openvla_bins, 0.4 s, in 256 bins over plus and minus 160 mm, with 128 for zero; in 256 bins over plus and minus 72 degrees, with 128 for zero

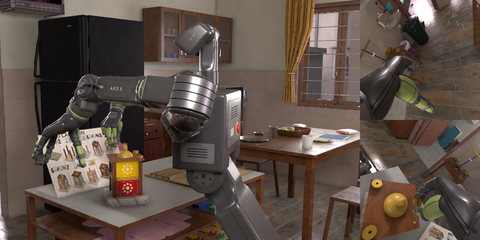R -278 101 1775, 0 99 12, -24 11 -96, 17, tips 15 30 124, 24 62 126, 7 63 125, -10 43 56, -22 42 51. L -310 110 1098, -1 99 13, 95 5 -31, 96, tips 15 12 123, 21 -106 124, 4 -106 125, -13 -107 122, -28 -104 102. Base. Camera 574, 1 -99 -12

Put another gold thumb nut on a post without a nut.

131 139 85 129 92 124 5 128 128 128 128 128 128 128 128 128 128 128 128 128 128 128 128 128 127 128 128 128 255 128 128 128 128 128 128 128 128 128 128 128 128 128 128 128 128 128 128
